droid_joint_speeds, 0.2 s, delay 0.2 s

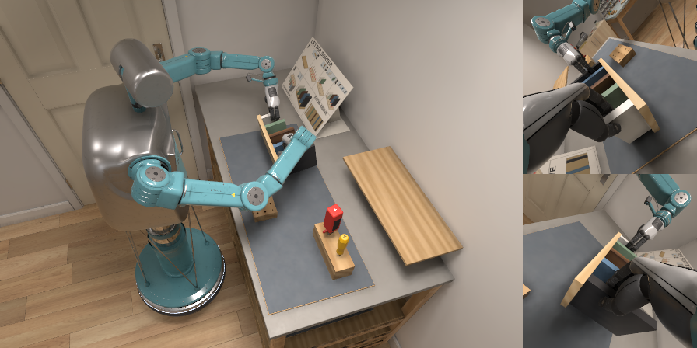R joints 71 10 -54 63 78 -77 -52, 562 -6 134, 6 0 -100, -1 100 0, 11, tips 15 35 124, 21 60 126, 4 61 125. L joints 80 42 -73 67 110 -73 -72, 561 236 136, 6 1 -100, -1 100 1, 11, tips 15 -35 124, 21 -61 125, 3 -61 125. Torso joints 323. Base. Camera 198 -923 1219, 16 61 -78, 97 -26 0

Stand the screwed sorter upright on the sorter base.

[-0.31, 0.39, -0.10, 1.10, -0.60, 0.32, 0.39, 1.00, 0.000, 0.000, 0.000, 0.000, 0.000, 0.000, 0.000, 0.000, 0.000, -0.27, 0.62, 0.04, 1.13, -0.48, 0.79, 0.24, 1.00, 0.000, 0.000, 0.000, 0.000, 0.000, 0.000, 0.000, 0.000, 0.000, 0.000, 0.000, 0.000, 0.00]
